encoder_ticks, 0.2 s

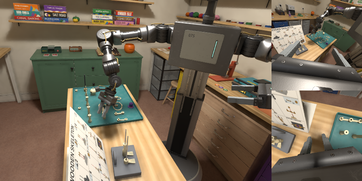R joints 79 58 -113 106 -43 -38 -35, 527 -423 149, 45 -13 -88, -30 -96 -1, 35. L joints 85 56 -85 97 -32 52 -116, 526 183 467, -13 -95 -28, -99 13 0, 110. Torso joints 876. Base. Camera 1179 77 726, -81 -36 -45, -44 89 8
2942,2707,764,3253,1554,1611,1651,35,3013,2682,1079,3150,1689,2639,724,110,876,0,0,2048

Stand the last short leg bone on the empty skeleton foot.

2953,2767,745,3246,1554,1616,1698,35,3014,2683,1080,3151,1688,2640,725,110,875,0,0,2048
